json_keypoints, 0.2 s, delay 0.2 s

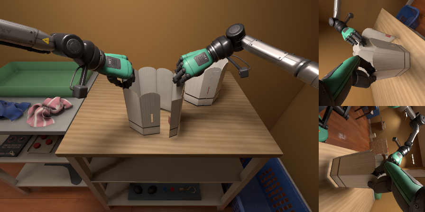R 620 -75 997, 39 44 -81, -63 77 11, 0, tips 15 42 124, 23 54 125, 7 53 125, -10 43 56, -22 41 51. L 586 125 1010, 52 13 -85, -20 98 3, 0, tips 16 -41 124, 24 -52 125, 9 -52 125, -10 -43 56, -22 -42 51. Base. Head 0 36. Camera 135 0 1318, 74 0 -67, 0 -100 0
{"right": {"points": [574.0, -127.4, 1094.8, 626.7, -82.6, 996.3, 614.1, -67.3, 998.5], "thumb": [15.1, 42.5, 123.7], "index": [22.7, 54.0, 125.2], "middle": [6.5, 52.7, 125.2], "ring": [-10.2, 42.9, 56.0], "little": [-21.9, 41.4, 50.6]}, "left": {"points": [524.2, 108.7, 1111.5, 584.2, 134.3, 1010.3, 588.2, 114.7, 1009.6], "thumb": [15.8, -41.2, 123.7], "index": [24.4, -52.2, 124.8], "middle": [8.7, -52.0, 124.9], "ring": [-10.1, -43.3, 55.6], "little": [-21.8, -41.6, 50.7]}, "base": [0.0, 0.0, 0.000], "head": [-0.001, 0.628]}

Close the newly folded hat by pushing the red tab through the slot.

{"right": {"points": [575.5, -128.5, 1095.4, 627.0, -82.3, 996.8, 614.0, -67.3, 999.1], "thumb": [16.6, 63.9, 114.0], "index": [20.7, 42.8, 120.6], "middle": [5.1, 40.1, 118.3], "ring": [-10.4, 43.2, 55.9], "little": [-21.4, 41.0, 50.7]}, "left": {"points": [524.2, 103.8, 1112.2, 583.1, 131.5, 1010.9, 587.7, 112.1, 1010.2], "thumb": [17.1, -64.0, 112.9], "index": [21.6, -42.8, 120.8], "middle": [5.2, -39.8, 118.2], "ring": [-10.2, -43.6, 55.4], "little": [-21.4, -41.6, 50.7]}}
